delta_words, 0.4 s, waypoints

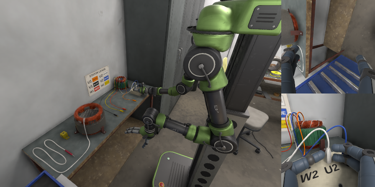R -50 715 1281, -64 2 76, 76 -8 64, 13, tips 0 -15 127, 12 15 130, -12 15 130. L -28 708 581, -59 77 24, 71 64 -29, 126, tips 0 75 145, 12 -74 147, -12 -74 147. Base. Camera 1578, 0 53 85, 100 0 0

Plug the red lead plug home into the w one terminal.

R left 5 up 19 near 91 tipnear 16 ccw 5 tipright 19 open 4t500498502i500502501m500501501 L right 0 B500500500
